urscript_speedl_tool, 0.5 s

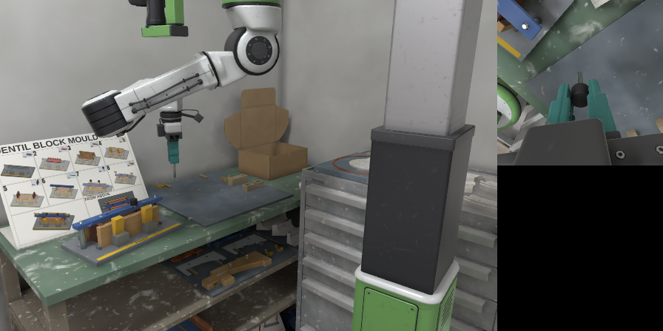R -244 325 1258, 1 100 0, -33 0 94, 20. Base. Camera 515, 0 27 96, 100 0 0

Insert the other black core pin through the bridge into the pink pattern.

speedl(in_tool([0.226, -0.172, -0.002, -0.01, 0.01, -0.07]), a=5)
rq_move(255)
set_base([0.000, 0.000, 0.000])
